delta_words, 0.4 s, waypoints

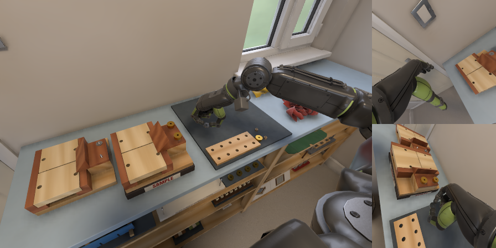R 68 389 406, 0 100 1, -94 0 34, 6, tips 18 31 107, 18 61 108, 6 44 65, -10 42 58, -22 41 52. L -501 200 178, 1 100 0, 45 0 -89, 96, tips 15 12 123, 21 -106 124, 4 -106 125, -13 -107 122, -28 -104 102. Base. Camera 517, 0 69 73, 100 0 0

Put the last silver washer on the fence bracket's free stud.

R left 138 up 28 near 33 cw 12 close 6t500503498i501496498m500500501r500500500l501499501 L left 1 tipaway 0t500499500 B500500500
